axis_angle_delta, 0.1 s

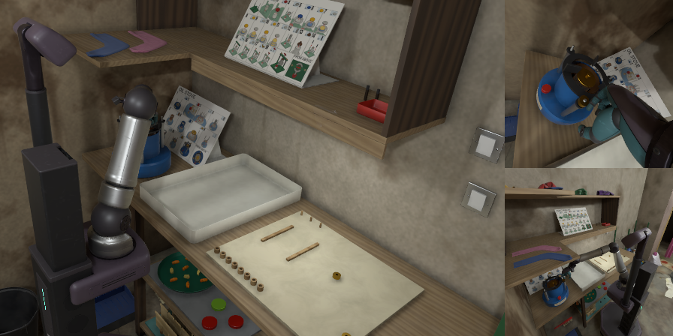R 426 455 221, 0 0 -100, 60 80 0, 21, tips 15 20 124, 15 68 124, 6 44 74, -10 40 66, -21 39 59. Base. Camera -426 -1093 1008, 61 64 -46, 75 -65 9

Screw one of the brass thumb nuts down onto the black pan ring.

position: -0.7 -0.4 -0.1; rotation: -0.35 0.31 0.88 0.2; gripper: 1.9; thumb: 0.0 0.1 0.0; index: 0.1 -0.2 0.0; middle: 0.0 0.0 0.0; ring: 0.0 0.0 0.0; little: 0.0 0.0 0.0
base: 0.0 0.0 0.0
